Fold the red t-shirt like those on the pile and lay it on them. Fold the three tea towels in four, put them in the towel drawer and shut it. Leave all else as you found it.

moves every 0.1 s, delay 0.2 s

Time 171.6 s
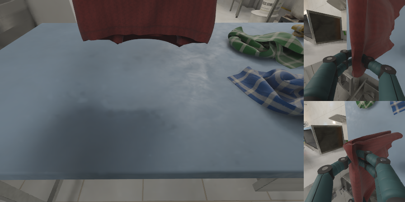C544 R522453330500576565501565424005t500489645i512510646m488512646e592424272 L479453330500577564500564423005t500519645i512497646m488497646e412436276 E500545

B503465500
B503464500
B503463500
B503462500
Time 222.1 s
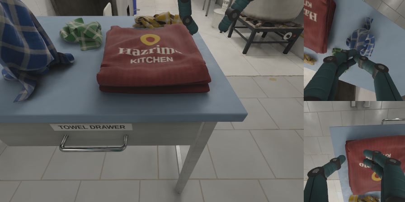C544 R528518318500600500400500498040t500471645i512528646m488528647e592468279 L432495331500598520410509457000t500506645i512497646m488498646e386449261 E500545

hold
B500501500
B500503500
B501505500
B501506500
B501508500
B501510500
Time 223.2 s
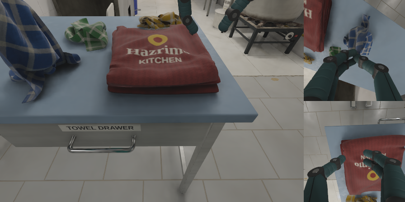C544 R528518318500600500400500498040t500471645i512528646m488528647e592468279 L432495331500598520410509457000t500506645i512497646m488498646e387449261 E500545

B501519501
B502521501
B502523500
B502525500
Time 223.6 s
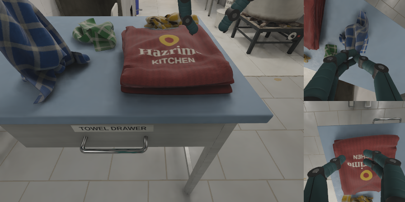C544 R528518318500600500400500498040t500471645i512528646m488528647e593468279 L432495331500598520410509457000t500506645i512497646m488498646e388449261 E500545

B502526500
B502528500
B502529500
B503530500
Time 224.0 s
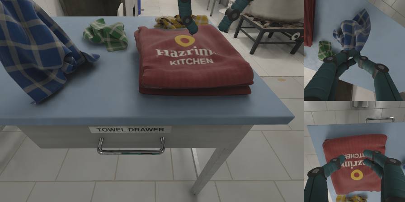C544 R528518318500600500400500498040t500471645i512528646m488528647e593468279 L432495331500598520410509457000t500506645i512497646m488498646e388449261 E500545

B503531501
B503533501
B503534500
B503535500
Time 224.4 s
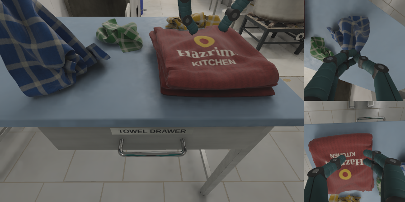C544 R528518318500600500400500498040t500471645i512528646m488528647e593468279 L432495331500598520410509457000t500506645i512497646m488498646e388449261 E500545

B502536500
B502537500
B503537501
B503538501
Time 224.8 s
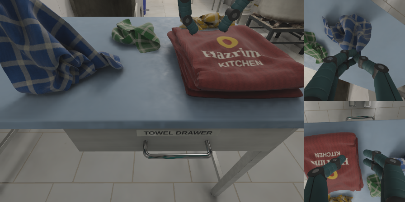C544 R528518318500600500400500498040t500471645i512528646m488528647e594468279 L432495331500598520410509457000t500506645i512497646m488498646e388449261 E500545

B503539500
B503539500
L500500500 B504539501
B504539501
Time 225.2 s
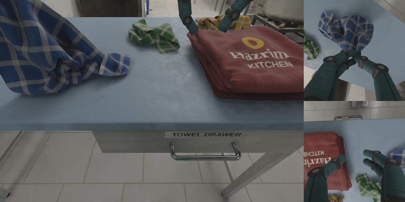C544 R528518318500600500400500498040t500471645i512528646m488528647e594468279 L432495331500598520410509457000t500506645i512497646m488498646e389449261 E500545

B503540500
B503540500
B503540500
B503540500
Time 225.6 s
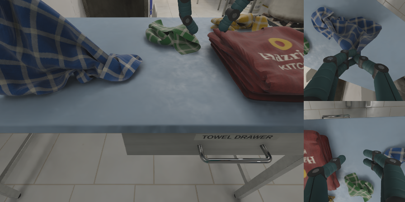C544 R528518318500600500400500498040t500471645i512528646m488528647e594468279 L432496331500598520410509457000t500506645i512497646m488498646e389449261 E500545

B503540500
B503540501
B503539501
B503539500
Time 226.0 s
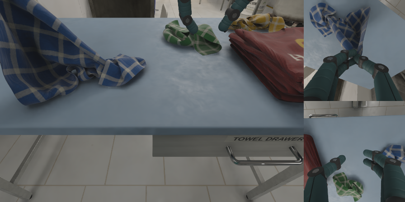C544 R528518318500600500400500498040t500471645i512528646m488528647e592468279 L432496331500598520410509457000t500506645i512497646m488498646e387449261 E500545

B503538500
B503537501
B503536501
B503535500
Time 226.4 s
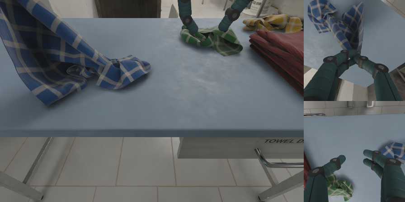C544 R528518318500600500400500498040t500471645i512528646m488528647e594468279 L432496331500598520410509457000t500506645i512497646m488498646e389449261 E500545

B503535500
B503534500
B503533500
B502531500
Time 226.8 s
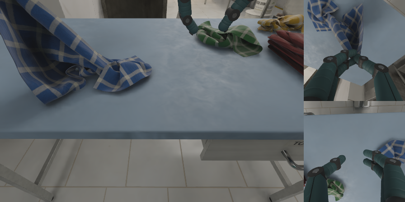C544 R528518318500600500400500498040t500471645i512528646m488528647e594468279 L432495331500598520410509457000t500506645i512497646m488498646e388449261 E500545

B502530501
B502529501
B502527500
B502526500
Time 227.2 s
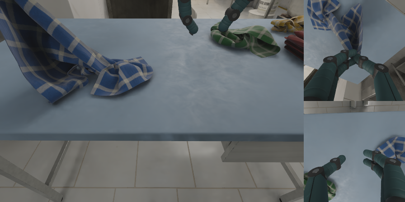C544 R528518318500600500400500498040t500471645i512528646m488528647e593468279 L432495331500598520410509457000t500506645i512497646m488498646e388449261 E500545

B502525500
B502523500
B502521500
B502519500
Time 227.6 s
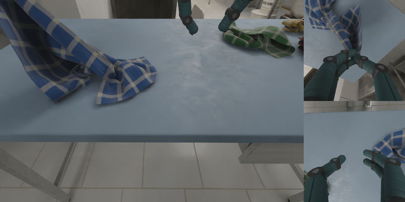C544 R528518318500600500400500498040t500471645i512528646m488528647e593468279 L432496331500598520410509457000t500506645i512497646m488498646e388449261 E500545

B502518500
B501516501
B501514501
B501512500
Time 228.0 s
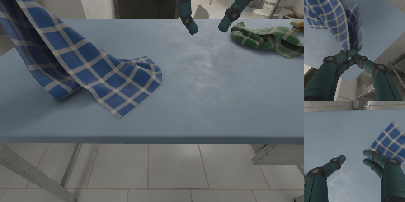C544 R528518318500600500400500498040t500471645i512528646m488528647e593468279 L432496331500598520410509457000t500506645i512497646m488498646e387449261 E500545

B501510500
B500508500
B500507500
B500505500
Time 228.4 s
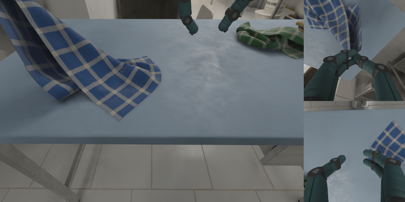C544 R528518318500600500400500498040t500471645i512528646m488528647e592468279 L432496331500598520410509457000t500506645i512497646m488498646e387449261 E500545

hold
hold
hold
hold
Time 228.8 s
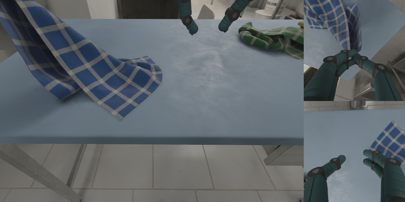C544 R528518318500600500400500498040t500471645i512528646m488528647e592468279 L432496332500598520410509457000t500506645i512497646m488498646e387449261 E500545

hold
hold
hold
R510495498504505501500t500499500i500501500m500501500 L507486501503495498500
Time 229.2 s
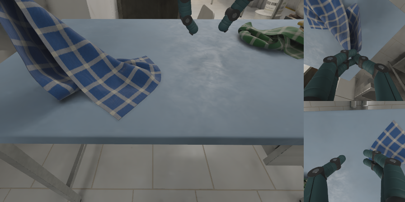C544 R528518318500600500400500498040t500471645i512528646m488528647e592468279 L432496331500598520410509457000t500506645i512497646m488498646e387449261 E500545

R519491496508510502500t500498500i500502500m500502500 L514475502506490496500
R522491495509511503500 L518471502507488496500
R522494495508511503500t500498500i500502500m500502500 L518474502506488496500
R521493496508511502500 L517475503506488495500
